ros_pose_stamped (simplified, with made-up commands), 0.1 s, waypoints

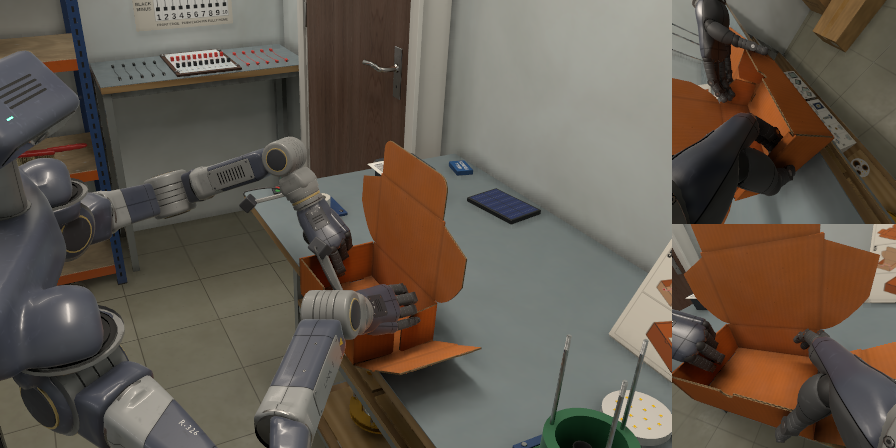R 523 -68 70, 2 71 -71, 100 1 4, 96, tips -5 -1 122, 21 130 107, 4 130 108, -13 130 105, -31 125 84. L 552 116 43, 33 13 -93, -2 99 14, 4, tips 14 -37 124, 23 -57 124, 5 -56 122, -11 -43 56, -22 -42 51. Base. Camera 117 -898 727, 36 81 -47, 91 -40 0
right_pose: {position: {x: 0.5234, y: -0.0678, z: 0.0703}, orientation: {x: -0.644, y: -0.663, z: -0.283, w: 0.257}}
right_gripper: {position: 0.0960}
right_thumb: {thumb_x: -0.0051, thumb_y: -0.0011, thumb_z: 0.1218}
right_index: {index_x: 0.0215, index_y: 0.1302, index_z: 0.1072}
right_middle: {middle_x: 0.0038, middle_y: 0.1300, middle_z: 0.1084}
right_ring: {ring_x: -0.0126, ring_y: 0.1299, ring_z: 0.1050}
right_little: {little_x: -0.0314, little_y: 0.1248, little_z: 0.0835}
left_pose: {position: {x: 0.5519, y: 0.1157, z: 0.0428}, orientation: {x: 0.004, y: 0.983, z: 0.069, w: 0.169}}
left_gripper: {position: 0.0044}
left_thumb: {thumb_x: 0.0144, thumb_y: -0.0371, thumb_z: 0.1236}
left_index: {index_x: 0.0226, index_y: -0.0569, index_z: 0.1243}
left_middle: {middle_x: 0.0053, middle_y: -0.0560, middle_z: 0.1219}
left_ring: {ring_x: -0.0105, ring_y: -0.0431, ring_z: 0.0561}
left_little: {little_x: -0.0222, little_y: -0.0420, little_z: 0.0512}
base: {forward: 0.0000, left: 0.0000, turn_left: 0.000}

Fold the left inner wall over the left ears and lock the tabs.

right_pose: {position: {x: 0.5256, y: -0.0675, z: 0.0679}, orientation: {x: -0.646, y: -0.660, z: -0.281, w: 0.262}}
right_thumb: {thumb_x: -0.0082, thumb_y: 0.0021, thumb_z: 0.1217}
right_index: {index_x: 0.0215, index_y: 0.1303, index_z: 0.1072}
right_middle: {middle_x: 0.0037, middle_y: 0.1302, middle_z: 0.1084}
right_ring: {ring_x: -0.0165, ring_y: 0.1302, ring_z: 0.1053}
right_little: {little_x: -0.0283, little_y: 0.1225, little_z: 0.0862}
left_pose: {position: {x: 0.5529, y: 0.1167, z: 0.0228}, orientation: {x: 0.000, y: 0.989, z: 0.068, w: 0.133}}
left_gripper: {position: 0.0008}
left_thumb: {thumb_x: 0.0165, thumb_y: -0.0520, thumb_z: 0.1185}
left_index: {index_x: 0.0222, index_y: -0.0515, index_z: 0.1223}
left_middle: {middle_x: 0.0054, middle_y: -0.0530, middle_z: 0.1210}
left_ring: {ring_x: -0.0102, ring_y: -0.0431, ring_z: 0.0565}
left_little: {little_x: -0.0218, little_y: -0.0421, little_z: 0.0512}
base: {forward: 0.0003, left: 0.0004, turn_left: 0.000}
